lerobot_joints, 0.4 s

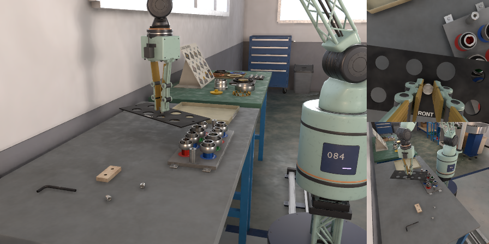R joints 65 30 110 0 39 -37, 332 -633 933, 0 0 -100, 46 89 0, 21. Torso joints 37. Base. Camera 1432 -188 1218, -91 -30 -29, -31 95 -1
{"j1.pos": 64.6, "j2.pos": 30.2, "j3.pos": 110.2, "j4.pos": 0.2, "j5.pos": 39.4, "j6.pos": -37.1, "grip.pos": 12, "t1.pos": 37.2, "forward.pos": 0.0, "left.pos": 0.0, "turn_left.pos": 0.0}

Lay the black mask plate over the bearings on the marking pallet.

{"j1.pos": 63.2, "j2.pos": 28.8, "j3.pos": 112.3, "j4.pos": 0.1, "j5.pos": 39.2, "j6.pos": -52.6, "grip.pos": 0, "t1.pos": 37.3, "forward.pos": 0.1, "left.pos": 0.0, "turn_left.pos": 0.0}
